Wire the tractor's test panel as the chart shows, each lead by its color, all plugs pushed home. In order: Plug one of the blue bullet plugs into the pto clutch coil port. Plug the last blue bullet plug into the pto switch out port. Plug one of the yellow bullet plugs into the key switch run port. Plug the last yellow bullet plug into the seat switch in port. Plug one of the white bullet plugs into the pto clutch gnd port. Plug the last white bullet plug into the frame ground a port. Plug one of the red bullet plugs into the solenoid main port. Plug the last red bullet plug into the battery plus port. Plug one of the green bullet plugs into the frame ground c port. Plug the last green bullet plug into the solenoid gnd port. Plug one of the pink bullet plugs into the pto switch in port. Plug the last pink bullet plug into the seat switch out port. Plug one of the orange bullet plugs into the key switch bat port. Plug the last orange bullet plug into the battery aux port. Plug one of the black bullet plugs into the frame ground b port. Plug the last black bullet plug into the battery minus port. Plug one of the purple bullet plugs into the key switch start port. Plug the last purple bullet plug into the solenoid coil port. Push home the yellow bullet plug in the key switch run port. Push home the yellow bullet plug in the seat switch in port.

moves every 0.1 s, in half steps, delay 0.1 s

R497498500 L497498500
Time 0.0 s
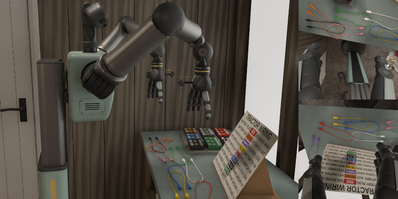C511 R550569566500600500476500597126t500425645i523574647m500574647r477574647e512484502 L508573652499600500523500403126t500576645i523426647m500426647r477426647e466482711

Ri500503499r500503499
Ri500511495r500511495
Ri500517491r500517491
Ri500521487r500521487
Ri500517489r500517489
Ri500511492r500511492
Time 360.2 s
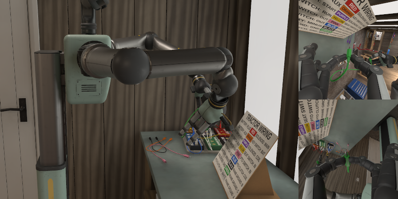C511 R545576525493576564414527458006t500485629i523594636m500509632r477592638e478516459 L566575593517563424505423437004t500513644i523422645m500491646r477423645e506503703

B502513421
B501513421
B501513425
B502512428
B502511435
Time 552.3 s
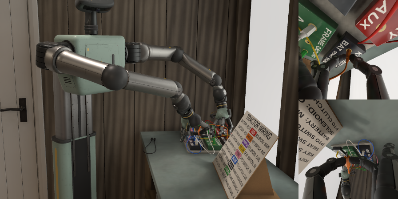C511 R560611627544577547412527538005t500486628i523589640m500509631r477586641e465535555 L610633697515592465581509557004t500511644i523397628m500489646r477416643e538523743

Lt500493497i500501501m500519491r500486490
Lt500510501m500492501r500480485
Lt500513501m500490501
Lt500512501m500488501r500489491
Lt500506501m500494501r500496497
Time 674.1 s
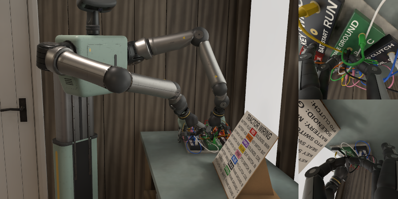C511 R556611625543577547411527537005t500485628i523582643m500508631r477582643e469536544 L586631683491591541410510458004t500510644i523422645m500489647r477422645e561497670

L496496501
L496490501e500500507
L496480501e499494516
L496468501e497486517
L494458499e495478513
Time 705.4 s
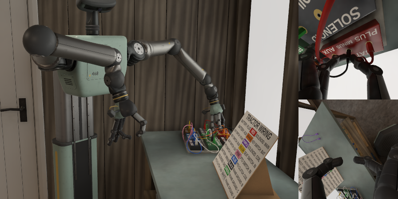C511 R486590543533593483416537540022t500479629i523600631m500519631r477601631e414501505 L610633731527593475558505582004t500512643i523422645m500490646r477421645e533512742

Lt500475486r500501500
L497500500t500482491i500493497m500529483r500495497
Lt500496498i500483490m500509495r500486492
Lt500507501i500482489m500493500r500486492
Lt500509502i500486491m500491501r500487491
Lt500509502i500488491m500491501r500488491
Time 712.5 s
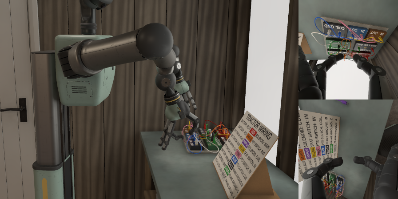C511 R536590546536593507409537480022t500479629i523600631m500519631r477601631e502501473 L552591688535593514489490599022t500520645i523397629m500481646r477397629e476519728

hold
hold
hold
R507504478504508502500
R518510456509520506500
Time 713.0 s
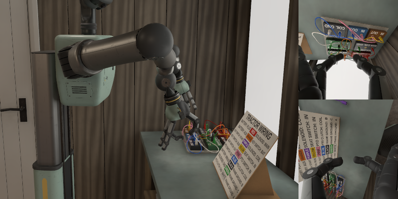C511 R537590545536593507409537482022t500479629i523600631m500519631r477601631e501502471 L552591688535593513489490599022t500520645i523397629m500481646r477397629e476519728

R525514438512532511500
R530516431516542513500
R530518431517548515500
R528516435516552516500
R528514439515552514500
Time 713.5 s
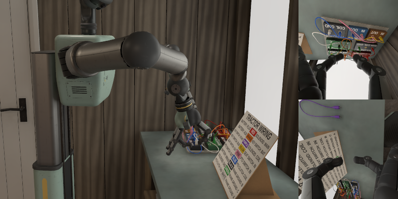C511 R544594529528596508405526519022t500479629i523600631m500519631r477601631e491508460 L552591687535593514489489599022t500520645i523397629m500481646r477397629e476519728

R527514440513554515500e485510486
R525516441514554517500e490506492
R525518441514554517500
R524520444511556516500
R524524447509556516500
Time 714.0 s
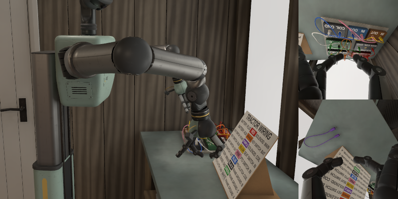C511 R552600512516598510429504570022t500479629i523600631m500519631r477601631e488511458 L552591688535593514489489599022t500520645i523397629m500481646r477397629e476519728

R522536451507554517500
R520544455507554517500
R513556466505554518500
R508566477504552517500
R504576488502548513500e529534524
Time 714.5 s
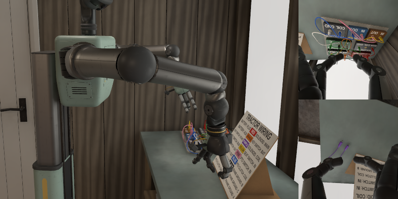C511 R557613502504599511473490596022t500479629i523600631m500519631r477601631e493518461 L552591688535593514489489599022t500520645i523397629m500481646r477397629e476519728

R500580493501544512500
R497568500501528509500
R496550501501512504500
R497524500
R497506500499500498500
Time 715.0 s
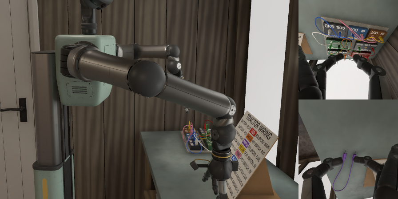C511 R557629501499599512496488599022t500479629i523600631m500519631r477601631e497526465 L552591688535593514489489599022t500520645i523397629m500481646r477397629e476519728

hold
hold
hold
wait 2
R498498501
hold
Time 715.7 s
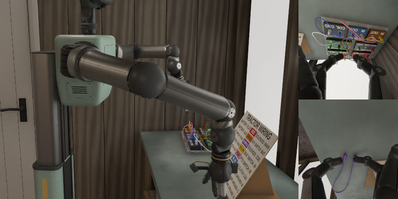C511 R557629501499599511495489599022t500479629i523600631m500519631r477601631e497526465 L552591688535593514489489599022t500520645i523397629m500481646r477397629e476519728

hold
hold
R509512499500494500500t500498500m500503500
R518526497500488500500
R527540496500480500500t500498500
R531548495500474500500
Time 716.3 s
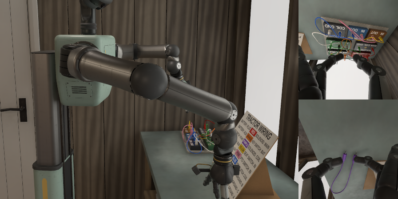C511 R560633501499599511489489599025t500478629i523600631m500521631r477601631e501529470 L552591688535593514489489599022t500520645i523397629m500481646r477397629e476519728

R528556495500478500500
R519558496500484500500
R510546498
R500532497
R497516500
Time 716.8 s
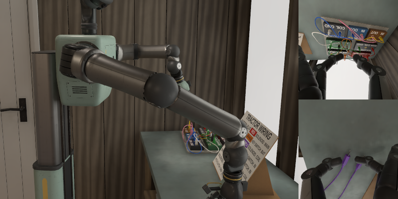C511 R566647501496599511475488596027t500477629i523600631m500522631r477601631e507536479 L552591688535593514489489599022t500520645i523397629m500481646r477397629e475519728

hold
hold
Rt500498502
Rt500501502i500503498m500498500
Rt500504502m500495500
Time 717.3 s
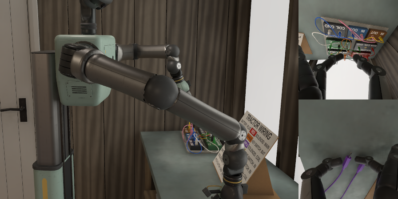C511 R566648500497599511475489596026t500478627i523600631m500522631r477601631e507536479 L552591688535593514489490599022t500520645i523397629m500481646r477397629e476519728

Rm500495500
Rm500495500
Rt500502501m500494499
Rt500502501
Rt500502501m500495500
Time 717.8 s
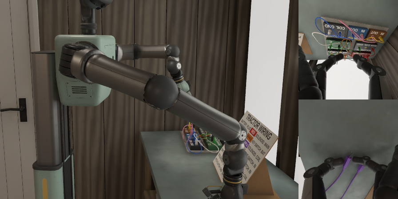C511 R566648500497599510475489596015t500482628i523602629m500514631r477601631e507536479 L552591688535593514489490599022t500520645i523397629m500481646r477397629e476519728

Rt500503501m500496500
Rt500499501m500499499
Rt500501500i500497503m500496497r500499500
R496498501i500494505r500497502 L499498496500502500500
R496474501t500502500m500495498r500496503 L501492477501510502500
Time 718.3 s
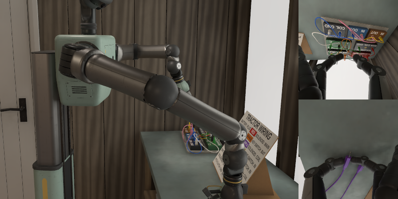C511 R566648500497599511475489596011t500483627i523602630m500511630r477599632e507536479 L552591688535593514489490599022t500520645i523397629m500481646r477397629e476519728

R497442500502496499500i500495504r500498501 L505486455501522504500
R498412501505486497500t500503499i500494504m500496499e491444472 L509480435502536506500e541478486
R496398505511474495500t500504499i500493505m500496499r500501499e487436470 L510478423502548506500e541466479
R497400519515464494500i500493504m500494498r500501500 L511476422501554504500e538464481
R498412536516458491500t500505498i500493504m500493497r500499500 L509480425499558506500e535472480
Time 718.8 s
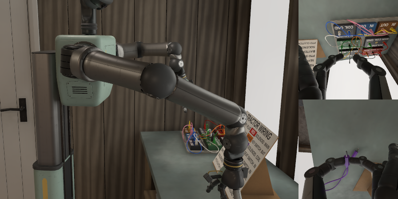C511 R566629502499599516461485591006t500485628i523592637m500509629r477591639e503523471 L554587672533594504521489597022t500520645i523397629m500481646r477397629e485513724

R498426550516454489500t500505498i500493504r500499500 L511480432501560504500e532478483
R500434559518452487500t500506498i500493504m500492496r500497502 L511482436501560502500
R500442563519452485500i500494503r500493504 L511482436499560498500
R500448566519452482500i500494503 L509482435498562497500
R497454566519452482500 L507484439497562495500
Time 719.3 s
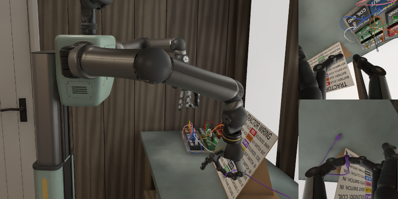C511 R566609519501595533421481559005t500485629i523581643m500508630r477585642e500515468 L558582652528595485574489567022t500520645i523397629m500481646r477397629e492510720

R498454567520452479500t500504498i500497502m500493496r500496502 L508482438497562492500
R501454568518452477500i500498501r500496502 L509482443496562491500
R500454566517454476500 L509484443496562488500
R499452569518454473500m500494496r500497501 L509484443494562485500e519492485
R499452569518456473500 L509484443494562485500e521498485
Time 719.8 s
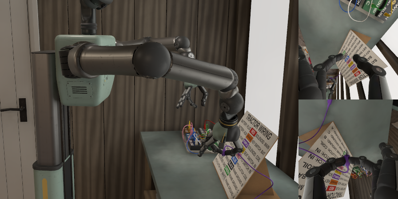C511 R567598536503588547402493520005t500485629i523578645m500509630r477580644e500512468 L560578637523592468596483520022t500520645i523397629m500481646r477397629e497508716

R499452572517458471500t500503498 L509482443493562480500e521504485
R498450574517462471500i500501500 L508486441492560479500e523506481
R499446579515464473500 L508484441492558479500
R500446578513468474500 L508484441491558477500
R499456564511476480500 L508484441491556472500
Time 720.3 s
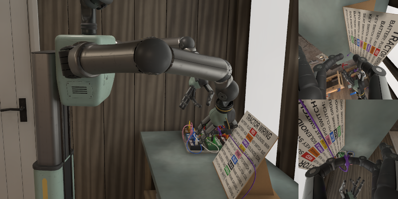C511 R567584556505579560403519483005t500485629i523579645m500508630r477578645e502509471 L563574621516586451588465468022t500520645i523397629m500481646r477397629e503509712

R498470543506488488500t500504498i500499500m500493496 L508484441489554471500
R496484522504494495500r500499500 L509484435488554469500
L510482434488552469500
R499498498502500499500 L509482433488550469500
L510482430487548468500
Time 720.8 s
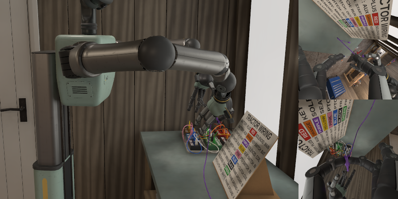C511 R567579565505577564407527475005t500485629i523578645m500508630r477577645e503509472 L566569604509576436549441436022t500520645i523397629m500481646r477397629e510510705

L509484428486544466500e531502464
L503486424486542466500e531500461
Re503496505 L491498421487538468500
L480510422488532472500
R497498500 L471520437493520483500
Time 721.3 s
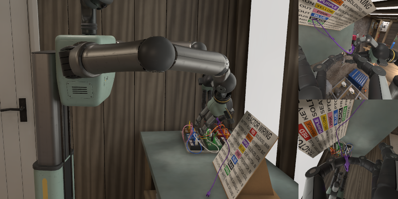C511 R567579564506576564407527476005t500485629i523578645m500508630r477577645e503508472 L567567583503566425502425434022t500520645i523397629m500481646r477397629e517512696

L469524463
L479514483499500498500
hold
hold
hold
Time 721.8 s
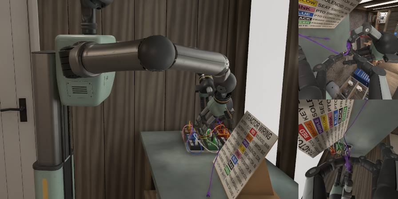C511 R567579564506576564407527476005t500485629i523578645m500508630r477577645e503508472 L562571575502564423494423436022t500520645i523397629m500481646r477397629e519514695

Lm500501500
hold
L498500501
hold
L497500502
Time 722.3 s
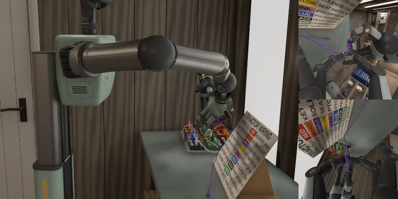C511 R567579564506576564407527476005t500485629i523578645m500508630r477577645e503508472 L562571575502564423494423436021t500520645i523397629m500481646r477397629e519514695

hold
hold
hold
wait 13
L503504493498500501500
L507512485
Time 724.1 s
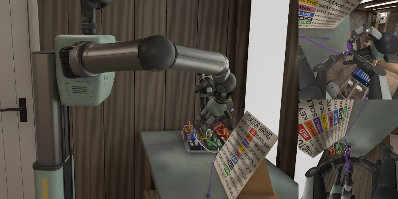C511 R567579564506576564407527476005t500485629i523578645m500508630r477577645e503508472 L562571575502564423494423436021t500520645i523397629m500482646r477397629e519514694

L512520475497502502500
L513524469494504502500
L512518475
L507512483
L501504492
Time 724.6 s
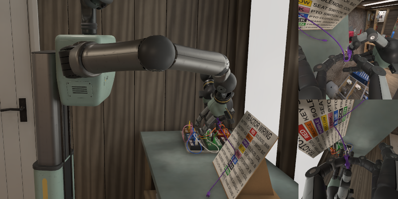C511 R568579564506576564407527476005t500485629i523578645m500508630r477577645e503508472 L566577569499562421495421438021t500520645i523397629m500481646r477397629e523518688

L496500498
hold
hold
hold
hold
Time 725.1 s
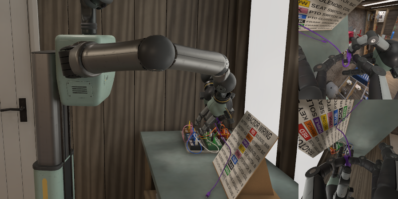C511 R567579564506576564407527476005t500485629i523578645m500508630r477577645e503508472 L566577569500562421494421439021t500520645i523397629m500481646r477397629e523518688

hold
hold
hold
hold
Lm500500501
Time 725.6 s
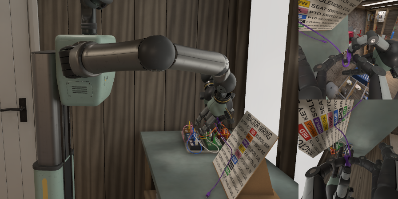C511 R567579564506576564407527476005t500485629i523578645m500508630r477577645e503508472 L566577569500562421494421439021t500520645i523397629m500481646r477397629e523518688

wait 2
L496500498t500497500m500504499
L498502497t500495500m500507499
Lt500495500
Lt500495500m500506500
Lt500495500m500505500
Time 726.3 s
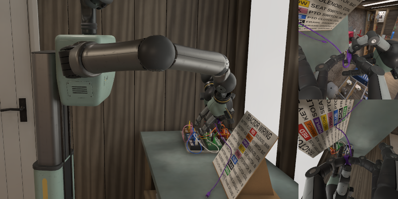C511 R567579564506576564407527476005t500485629i523578645m500508630r477577645e503508472 L566578568500562421494421439012t500516645i523397629m500487647r477397629e523518688

L496498501t500500499m500505500
Lt500499499m500502499
Lt500488495i500502501m500518492r500503503
Lt500477490i500504504m500531481r500506505
Lt500471484i500506505m500540472r500506505
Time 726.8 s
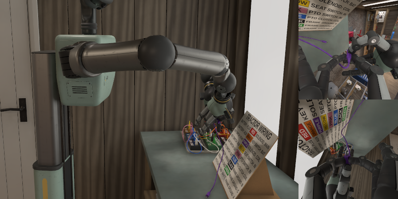C511 R567579564506576564407527476005t500485629i523578645m500508630r477577645e503508472 L566578568500562421495421439006t500514645i523399631m500491646r477398630e523518688

Li500506505r500506505
Li500506505r500506505
Li500506505r500506505
Li500507505r500507505
hold
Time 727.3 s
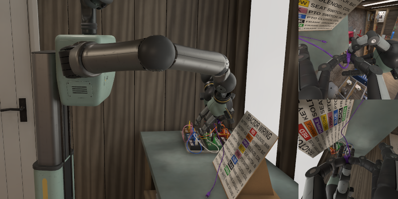C511 R567579564506576564407527476005t500485629i523578645m500508630r477577645e503508472 L566578568500562421494421439004t500513644i523408638m500491646r477408638e523518688

hold
Li500503502r500502501
hold
Lr500502501
Lr500503502
hold
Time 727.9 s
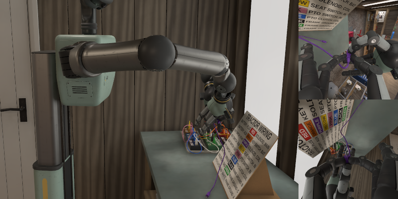C511 R567579564506576564407527476005t500485629i523578645m500508630r477577645e503508472 L566578568500562421494421438004t500513644i523413641m500491646r477413641e523518688

Rt500502499m500496497
Rt500501500m500499500
Rt500499500m500501500
hold
Rt500498500m500501500
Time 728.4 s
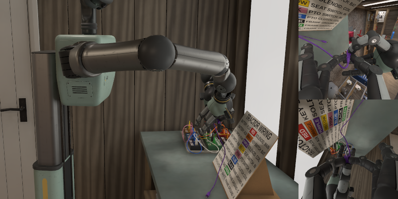C511 R567579564506576564407527476007t500485629i523578645m500509630r477577645e503508472 L566578568500562421495421438004t500512644i523413641m500491646r477415643e523519688

Rt500498500m500502500
Rt500495500i500502499m500505500r500502499
Rt500494500i500512494m500509500r500511494
Rt500496500i500517491r500514492
Ri500516490r500518490
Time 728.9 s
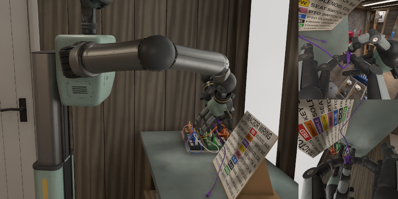C511 R567579564506576564407527476020t500479629i523591638m500517630r477588639e503508472 L566578568500562421494421439004t500512644i523413641m500490646r477415643e523518688

Ri500511492r500512493
Rr500509494
R499496491r500505495
R503490466t500501500r500504496
R501492438497502502500r500504496 L497498507
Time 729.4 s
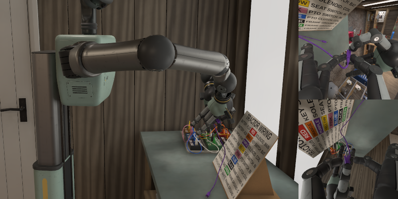C511 R568578559506576564407527476022t500479629i523595635m500519630r477598633e502508471 L566578568500562421494421439004t500512644i523413641m500490646r477415643e523518688

R488510420491508508500r500502498 L497498527
R471534423486514515500i500505496 L494498551
R459554445479520522500 L491498575
R456562468472528527500r500505495 L492498591
R457564481468532527500i500504496e520498518 L493498595
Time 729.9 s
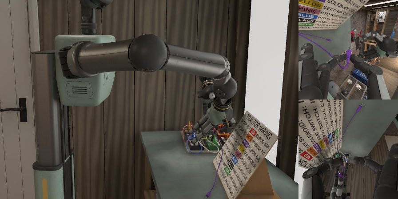C511 R561588544502586551401509489021t500480629i523600632m500519630r477597634e498508466 L565577583500562421495421438004t500512644i523413641m500490646r477415643e516518699

R460566484467534526500i500503497e528498529 L493498585
R466568487466536524500i500503497 L493498561
R472572488466536521500i500503498 L496500537
R479576490465536517500 L498500514
R487582495466536514500i500503497
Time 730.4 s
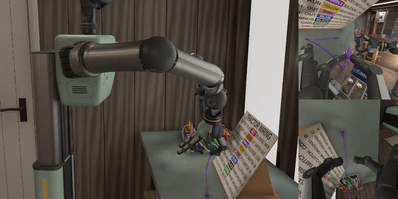C511 R553609540494597523403489523021t500480629i523601631m500519630r477598633e506511476 L564577598500561421494421439004t500512644i523413641m500490646r477415643e509517707

R493588500468534513500
R496586501472528509500i500501499
R497568502483516504500
R497544500
R496520498e505510511
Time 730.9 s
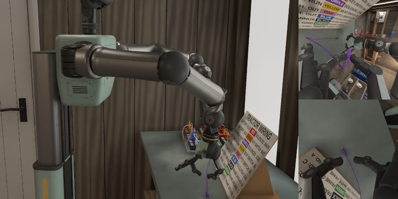C511 R552629540489599505411488544021t500480629i523603629m500519630r477598633e515521489 L564578598500561421495421439004t500512644i523413641m500490646r477415643e509517707

Re505500507
hold
hold
hold
R502512503500492497500
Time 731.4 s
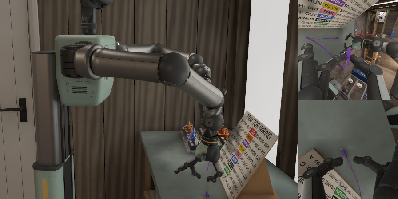C511 R552629540490599505411489543021t500480629i523603629m500519630r477598633e515521489 L564578598500562421495421439004t500512644i523413641m500490646r477415643e509517707

R506526505499484496500
R510538510498472494500
R514546512498464490500
R512554511496468491500
R508558509498476494500
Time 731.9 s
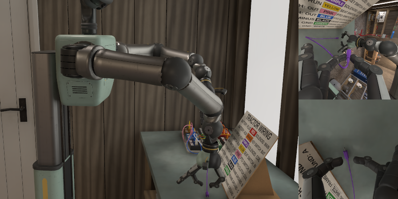C511 R555641542495600501402495521021t500480629i523603629m500519630r477598633e518526496 L564578598500562421494421439004t500512644i523413641m500490646r477415643e509517707

R503548505499488496500
R498534501
R499516498
R496504498500500500500
Rt500499501
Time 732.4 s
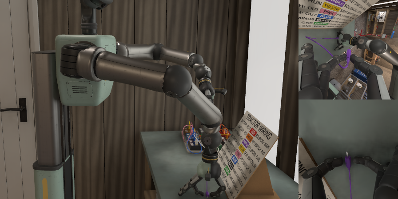C511 R556648543497600500401497515021t500480628i523603629m500519630r477598633e518531500 L564577598500562421494421439004t500512644i523413641m500490646r477415643e509517707

Rr500503498
Rt500501501m500498500r500505496
Rt500504501m500495500
hold
Rt500504501m500495500
Rt500503501m500495500
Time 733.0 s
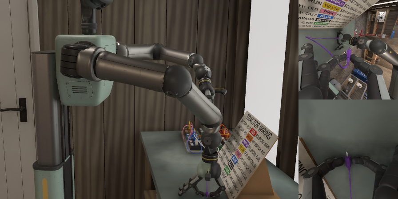C511 R557648543497600500401497515014t500483628i523603629m500515630r477602630e518531500 L564578598500562421495421439004t500512644i523413641m500490646r477415643e509517707

Rt500503500m500495500
Rt500503500m500497500
R496502498t500499500m500498499
Rt500501499i500497503m500496497r500499501
Ri500494505m500495497r500497503
R496496498t500503499i500494505r500495504
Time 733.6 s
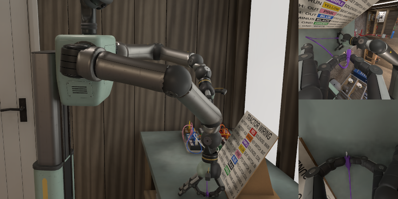C511 R556648543497600500401497515008t500485628i523600631m500511630r477601631e518531500 L564578598500561421494421439004t500512644i523413641m500490646r477415643e509517707

R496472498i500495504m500495498
R498444497502500499500i500494504r500496503e501458487 L497496500
R498416497509494499500t500503499i500494504m500496499r500495503e494444467
R497400495516488499500i500494504m500495498r500494504e479440446 L496494498
R494396487524484496500t500504498i500493504m500494497r500493504 L496494498
